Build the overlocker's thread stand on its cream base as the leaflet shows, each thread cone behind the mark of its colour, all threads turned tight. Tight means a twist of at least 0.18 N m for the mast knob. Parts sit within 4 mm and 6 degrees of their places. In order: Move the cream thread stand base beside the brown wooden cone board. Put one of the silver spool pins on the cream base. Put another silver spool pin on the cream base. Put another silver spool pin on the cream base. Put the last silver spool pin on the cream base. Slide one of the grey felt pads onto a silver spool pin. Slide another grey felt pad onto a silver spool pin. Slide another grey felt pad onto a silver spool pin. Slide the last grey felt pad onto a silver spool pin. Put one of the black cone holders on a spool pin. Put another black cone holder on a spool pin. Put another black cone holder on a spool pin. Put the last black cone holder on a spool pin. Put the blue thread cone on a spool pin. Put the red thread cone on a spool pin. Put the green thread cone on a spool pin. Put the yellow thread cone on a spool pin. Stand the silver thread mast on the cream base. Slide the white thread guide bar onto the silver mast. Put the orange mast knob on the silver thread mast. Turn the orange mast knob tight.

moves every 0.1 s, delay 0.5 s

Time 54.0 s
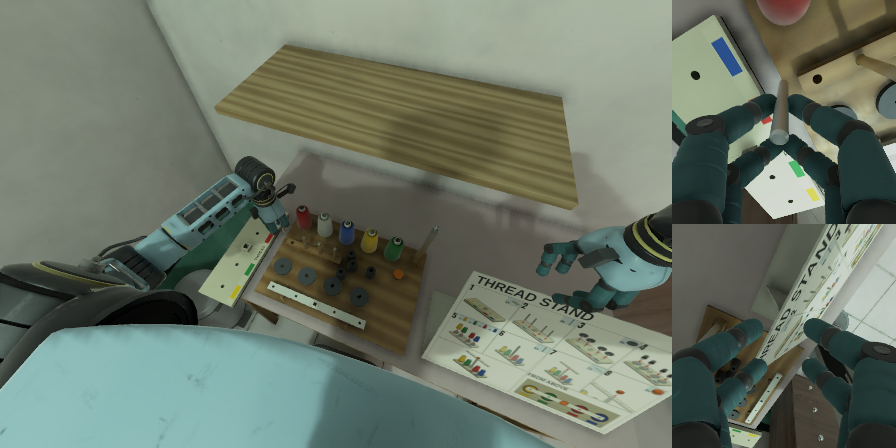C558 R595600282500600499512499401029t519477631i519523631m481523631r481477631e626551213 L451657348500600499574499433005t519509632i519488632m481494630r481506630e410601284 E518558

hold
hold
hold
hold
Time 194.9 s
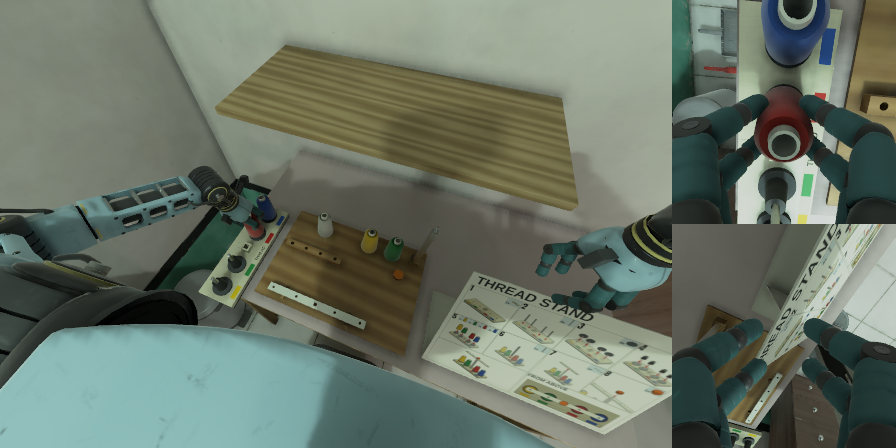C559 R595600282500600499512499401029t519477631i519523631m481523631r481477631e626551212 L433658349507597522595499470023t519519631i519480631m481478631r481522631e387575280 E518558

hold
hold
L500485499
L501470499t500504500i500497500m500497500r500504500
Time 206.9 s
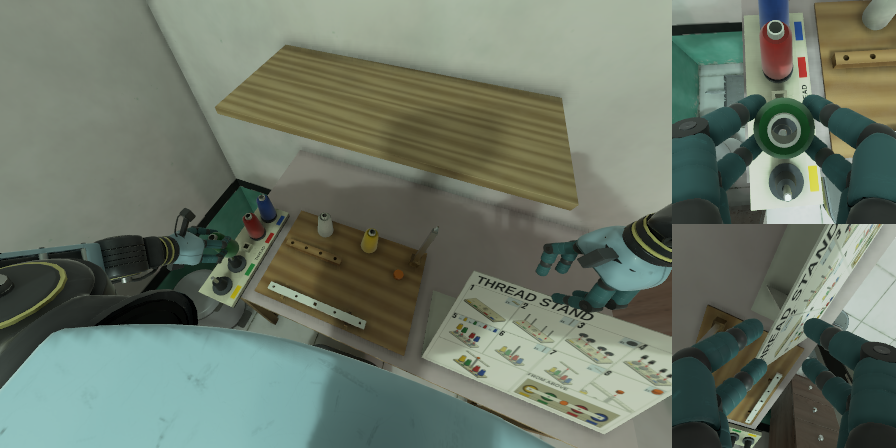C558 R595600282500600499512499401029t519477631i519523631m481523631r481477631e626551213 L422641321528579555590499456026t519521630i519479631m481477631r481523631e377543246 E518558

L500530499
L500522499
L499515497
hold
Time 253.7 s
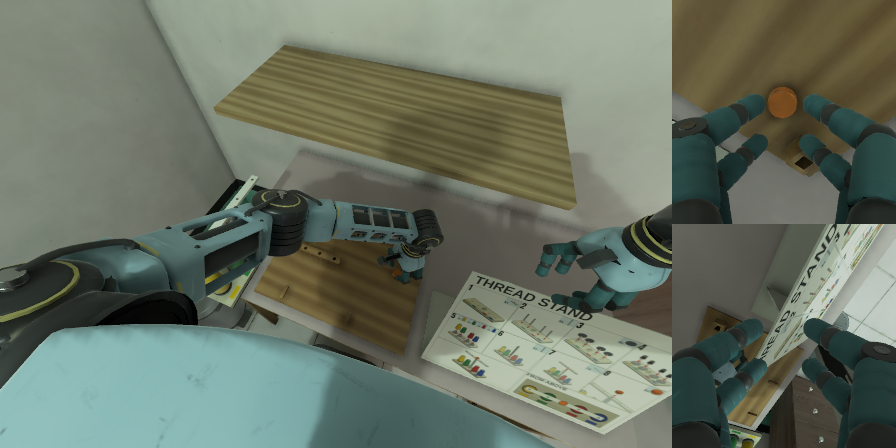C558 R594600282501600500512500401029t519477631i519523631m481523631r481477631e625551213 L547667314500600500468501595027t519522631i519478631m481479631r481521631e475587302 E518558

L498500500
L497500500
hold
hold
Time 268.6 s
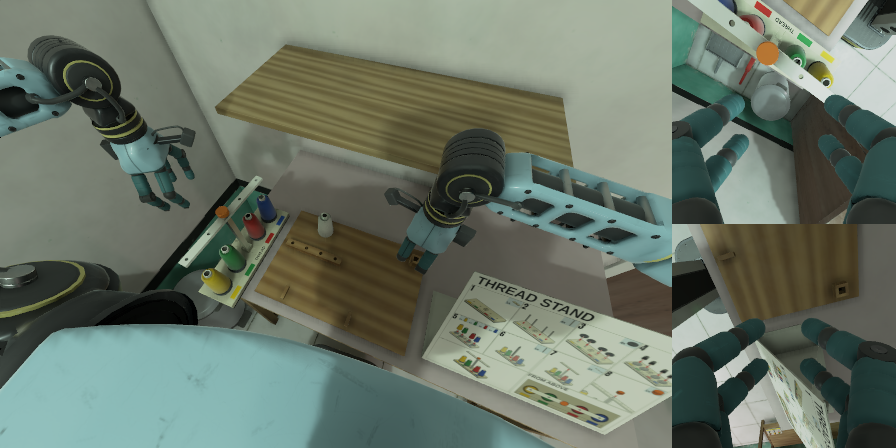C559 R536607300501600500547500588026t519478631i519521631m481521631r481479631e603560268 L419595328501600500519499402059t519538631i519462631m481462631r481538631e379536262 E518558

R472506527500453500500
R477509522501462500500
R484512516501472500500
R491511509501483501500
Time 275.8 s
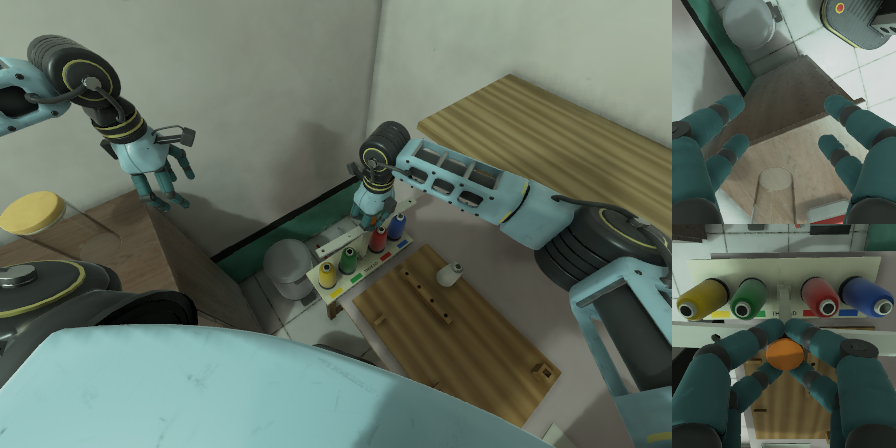C559 R520625328501600500591500542000t519493630i519508630m481511630r481492630e580569280 L419595327501600500519499402059t519538631i519462631m481462631r481538631e379536262 E518558

R501499498500579500500
R501499498500578500500
R501499499501578500500
R500499499501578500500
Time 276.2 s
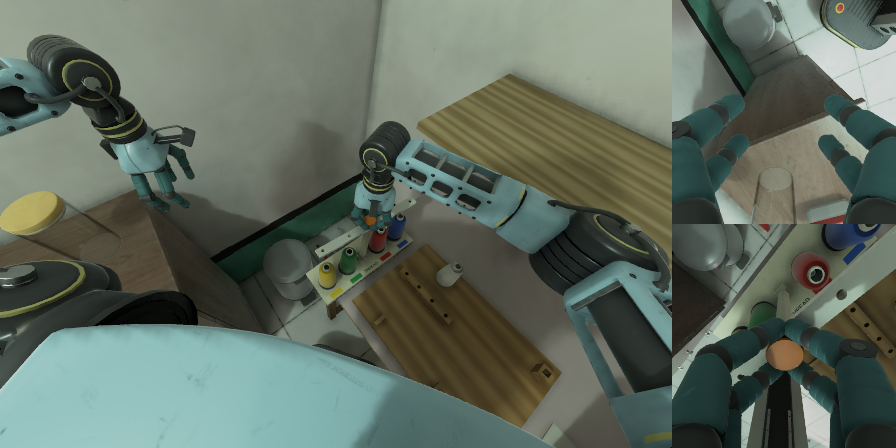C559 R520625328500600500596500472000t519494630i519507631m481510630r481493630e579570279 L419595327501600500519499402059t519538631i519462631m481462631r481538631e379536262 E518558

R500499499501578500500i500488494
R500499498500578500500e492514496
R501499498500578500500
R501499498500578500500
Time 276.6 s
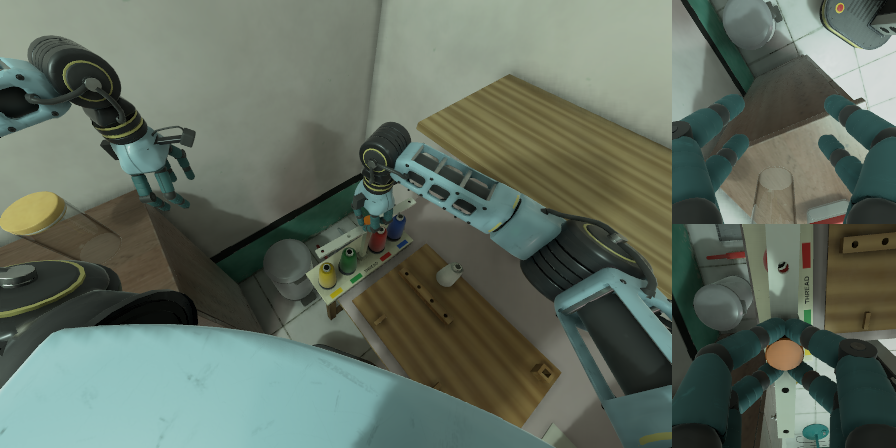C559 R520625328500600500535500406000t519494630i519507631m481510630r481493630e578575278 L419595327501600500519499402059t519538631i519462631m481462631r481538631e379536262 E518558

R501499498500578500500
R501498498500578500500
R500498499501578500500e494507498
R500499499501575500500
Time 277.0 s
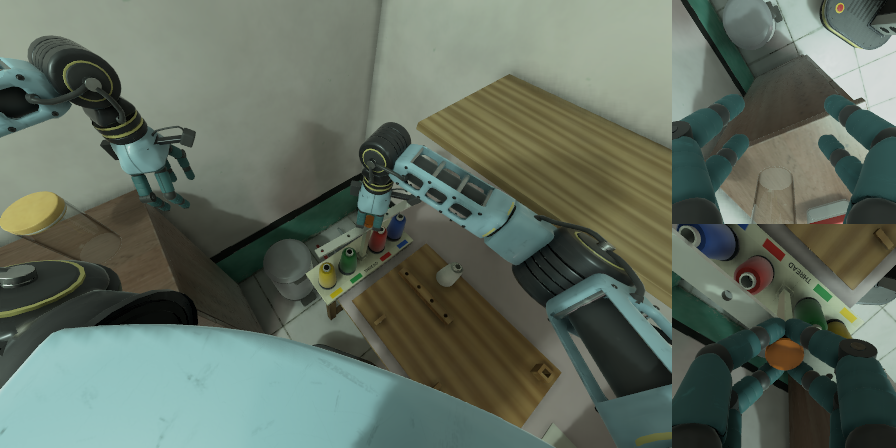C559 R520625328500600500456500410000t519494630i519507631m481510630r481493630e576579277 L419595327501600500519499402059t519538631i519462631m481462631r481538631e379536262 E518558

R500499499501556500500
hold
hold
R501498498500505500500t499505498i500492496m500493497r500508496
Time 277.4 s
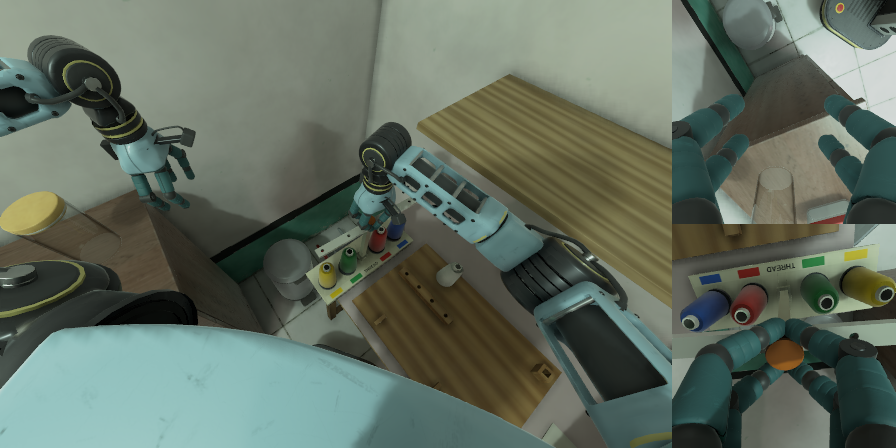C559 R520625328500600500404500471000t519494630i519507631m481510630r481493630e574583275 L419595327501600500519499402059t519538631i519462631m481462631r481538631e379536262 E518558

hold
hold
Rm500492497
hold
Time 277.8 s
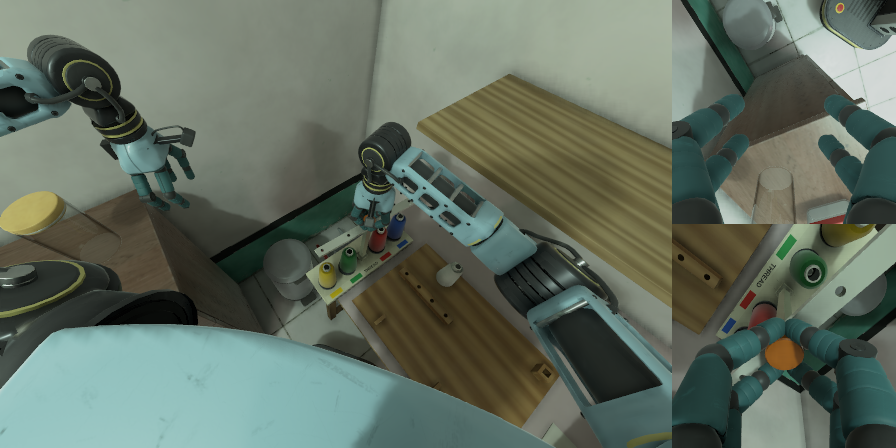C559 R520625328501600500404500527000t519494630i519507631m481510630r481492630e573584275 L419595327501600500519499402059t519538631i519462631m481462631r481538631e379536262 E518558

hold
hold
hold
R501498498
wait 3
Rt499503498i500493497m500493497r500507497
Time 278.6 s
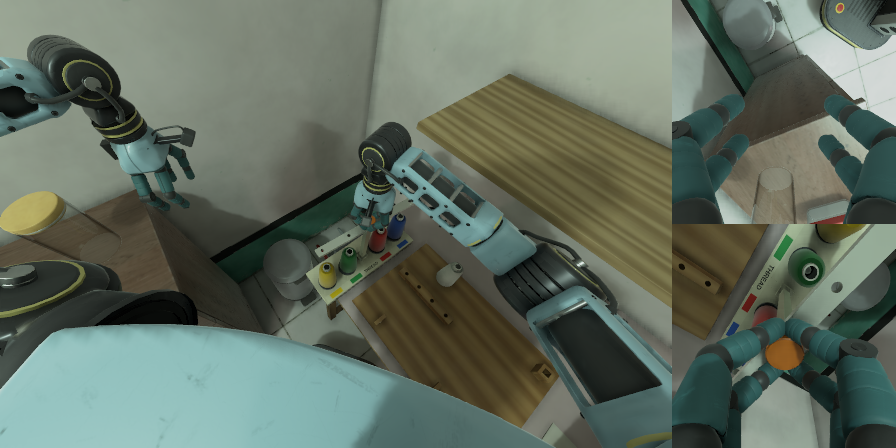C559 R520625328501600500404501529000t519494630i519508631m481511631r481492630e573584275 L419595327501600500519499402059t519538631i519462631m481462631r481538631e379536262 E518558

Rt499497500i500500499m500499499r500500499
Rt499490500i500508500m500506500r500492500
Rt499488500i500511500m500508500r500490500
Rt500489501i500511501m500508501r500490501
Rt500494501m500505501r500492501
Rt500498500i500503500m500502500r500497500
hold
R500499499500488500500t500501500i500499500r500501500
R500499499500467500500
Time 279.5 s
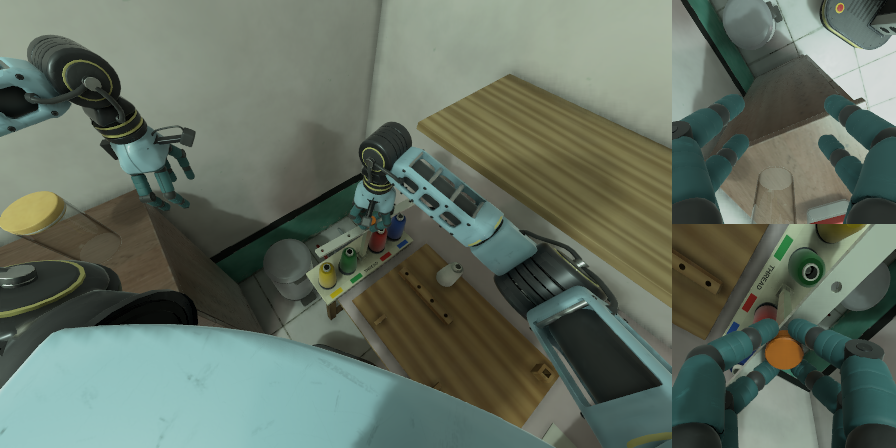C559 R520625328501600500404501529014t518484630i519515631m481516631r481485631e574584275 L419595327501600500519499402059t519538631i519462631m481462631r481538631e379536262 E518558

R501499499500446500500
R501499499500433500500
R501499498499427500500
R501499498499425500500
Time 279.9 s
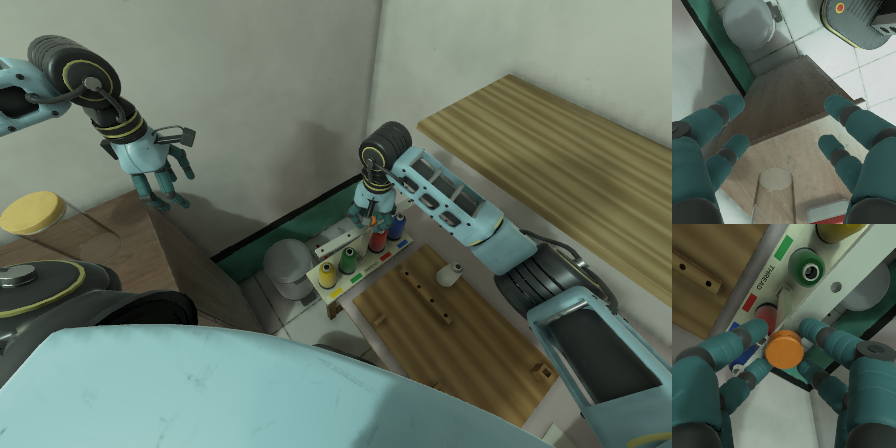C559 R520625328501600500404501529022t518481631i519519631m481519631r481481631e573584275 L419595327501600500519499402059t519538631i519462631m481462631r481538631e379536262 E518558

R501500498499424500500
R501499499500424500500
R501499499500424500500
R501499499500424500500
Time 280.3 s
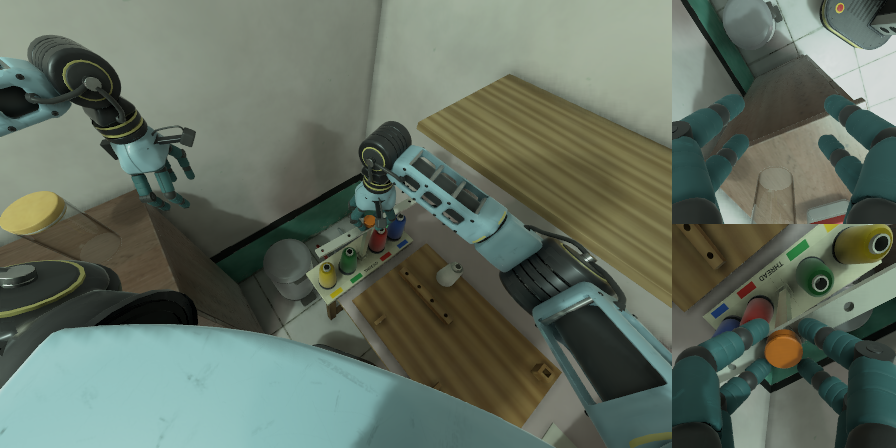C559 R520625328501600500403501477021t519481631i519518631m481519631r481481631e576580276 L419595327501600500519499402059t519538631i519462631m481462631r481538631e379536262 E518558

R501499499500423500500
R501499499500423500500
R501500498499423500500e501493502
R501499498499424500500
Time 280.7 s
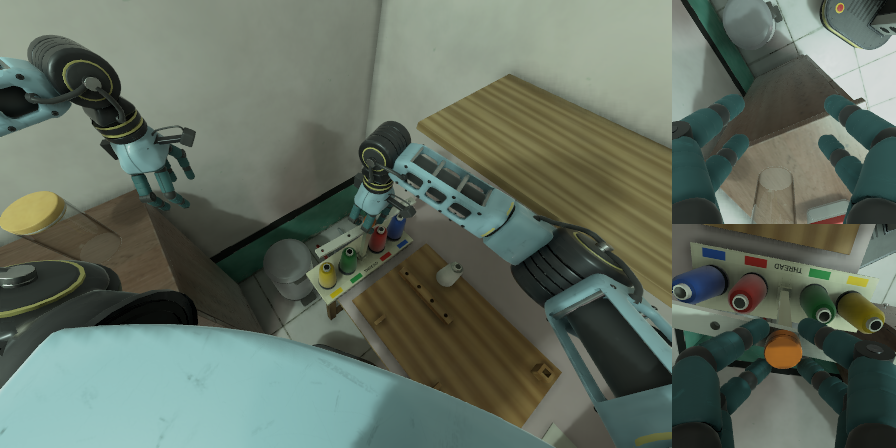C559 R520625328501600500448500415021t519481631i519518631m481519631r481481631e578576278 L419595327501600500519499402059t519538631i519462631m481462631r481538631e379536262 E518558

R501499498499424500500
R500499499500424500500
R501500499500424500500
R501499499500424500500
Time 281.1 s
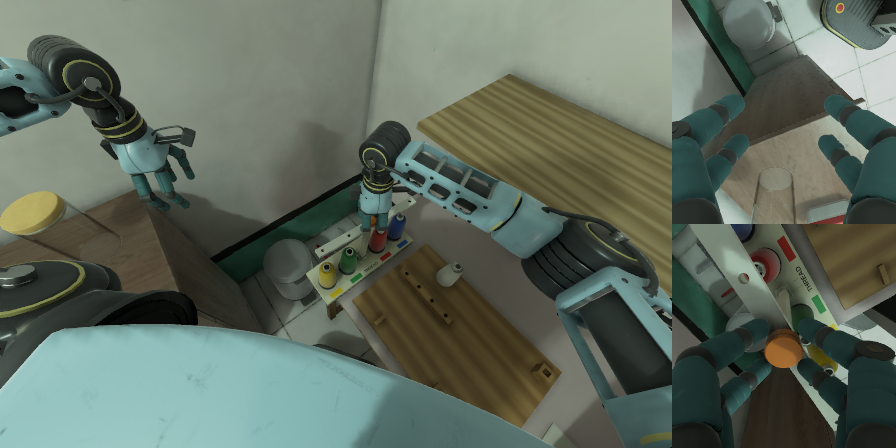C559 R520625328501600500526500403021t519481631i519518631m481519631r481481631e579572279 L419595327501600500519499402059t519538631i519462631m481462631r481538631e379536262 E518558

R501500498500424501500
R501499498500424500500
R500500498499423500500
R500499499499423500500
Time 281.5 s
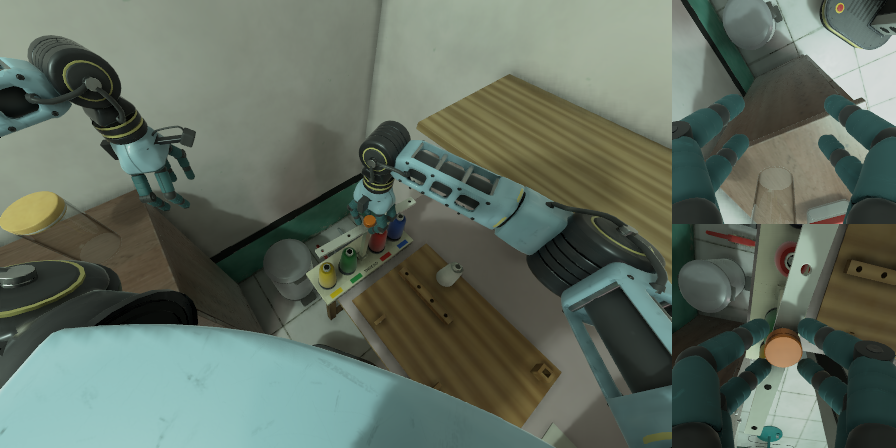C559 R520625328501600500587499451021t519481631i519518631m481519631r481481631e579570279 L419595327501600500519499402059t519538631i519462631m481462631r481538631e379536262 E518558

R501499499499423500500
R501499499500424500500
R501499499500424500500
R501499498500424500500
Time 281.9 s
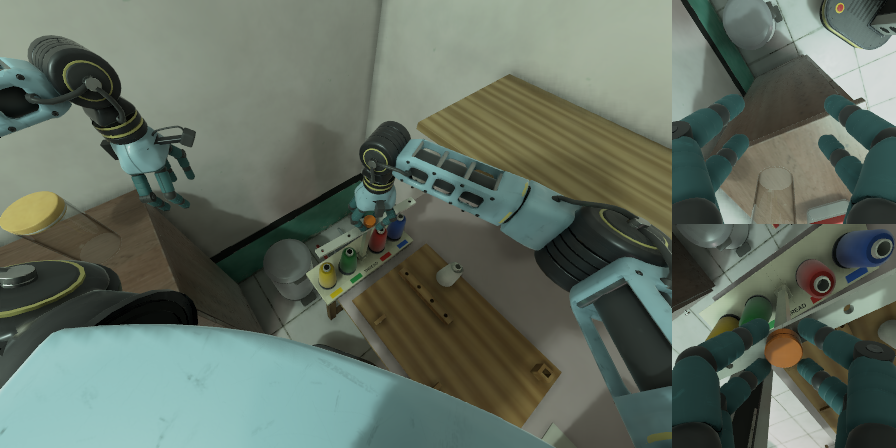C559 R520625328501600500596499528021t519481631i519518631m481519631r481481631e580567280 L419595327501600500519499402059t519538631i519462631m481462631r481538631e379536262 E518558

R501499498499424500500
R501499499499424500500
R501500499499436500500
R500500499500457500500
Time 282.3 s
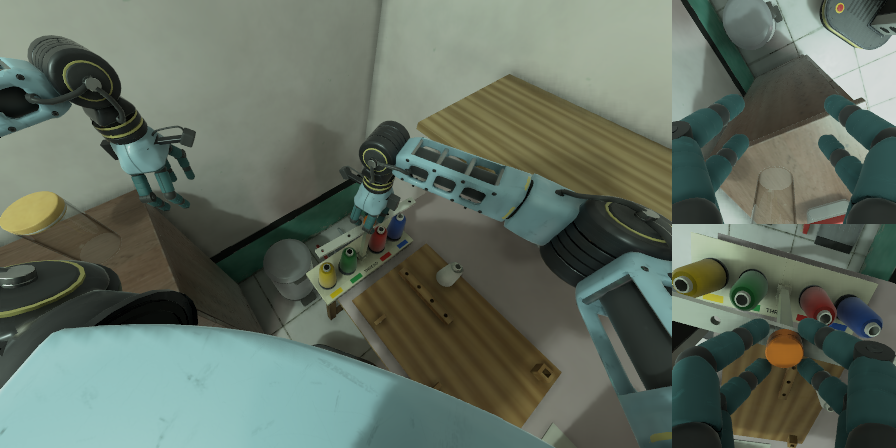C559 R520625328501600500546499589021t519481631i519518631m481519631r481481631e580564281 L419595327501600500519499402059t519538631i519462631m481462631r481538631e379536262 E518558

hold
R500499498500491500500
Rt500505500i500495500m500496500r500505500
hold
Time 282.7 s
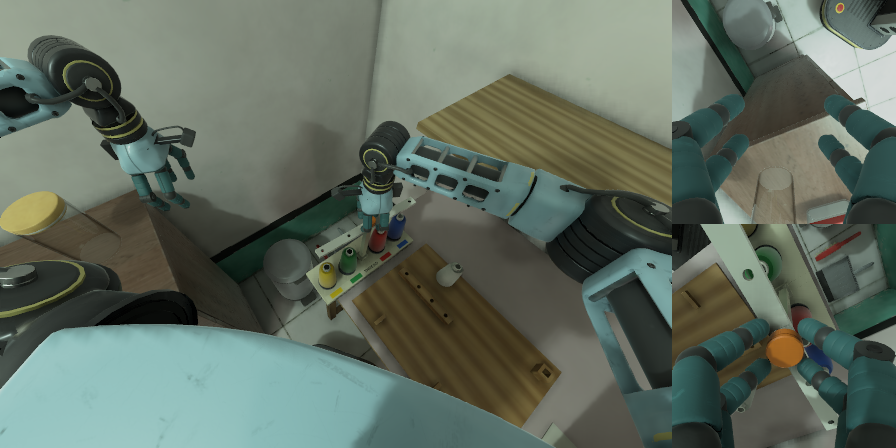C559 R520625328501600500468500595021t519481631i519518631m481519631r481481631e580562281 L419595327501600500519499402059t519538631i519462631m481462631r481538631e379536262 E518558

Rt500505500i500495500m500496500r500505500
Rt500505500i500495500m500496500r500505500
Rt500505500i500495500m500496500r500505500
Rt500505500i500495500m500496500r500505500
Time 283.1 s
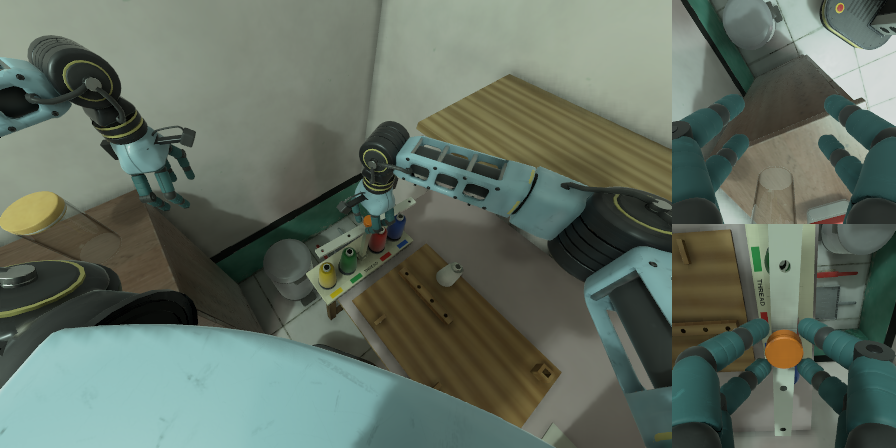C559 R520625328501600500444500583020t519482631i519518631m481519631r481481631e580562281 L419595327501600500519499402059t519538631i519462631m481462631r481538631e379536262 E518558

Rt500506500i500494500m500496500r500501500
Rt500500499i500494500m500501500
Rt500502499i500497499m500498499r500504499
Rt500505497i500493496m500493497r500510496
